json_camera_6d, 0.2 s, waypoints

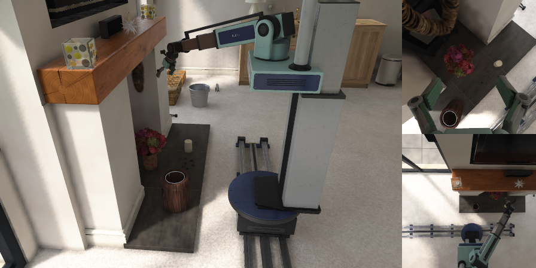R -241 -386 1956, -36 59 72, 75 -27 60, 96. Base. Camera 1395, -1 -87 -49
{"arm": {"position": [-0.241, -0.386, 1.956], "rotation": [-0.552, -0.758, 0.347, 0.752, -0.273, 0.600], "gripper": 0.096}, "base": [0.000, 0.000, 0.000]}

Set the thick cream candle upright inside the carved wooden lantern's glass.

{"arm": {"position": [-0.242, -0.386, 1.955], "rotation": [-0.552, -0.758, 0.347, 0.752, -0.274, 0.599], "gripper": 0.096}, "base": [0.000, -0.048, 0.000]}
